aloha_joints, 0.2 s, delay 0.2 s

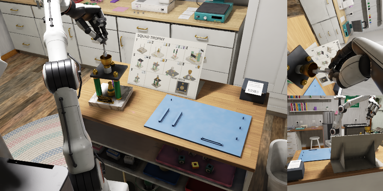R joints -27 18 58 -76 102 -15, 655 106 1140, -5 -55 -83, 100 -9 0, 4, tips 21 53 176, 33 78 178, 10 78 177, -14 60 80, -31 59 73. Torso joints 308. Base. Camera -438 -347 1650, 78 19 -59, 20 -98 -5
[-0.473, 0.308, 1.004, -1.330, 1.783, -0.258, 0.03, 0.021, 0.053, 0.176, 0.033, 0.078, 0.178, 0.010, 0.078, 0.177, -0.014, 0.060, 0.080, -0.031, 0.059, 0.073, 0.308, 0.000, 0.000, 0.000]

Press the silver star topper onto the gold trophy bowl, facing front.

[-0.476, 0.298, 1.062, -1.323, 1.736, -0.201, 0.00, 0.024, 0.080, 0.166, 0.030, 0.064, 0.172, 0.008, 0.064, 0.170, -0.015, 0.060, 0.080, -0.030, 0.059, 0.072, 0.308, 0.000, 0.000, 0.000]
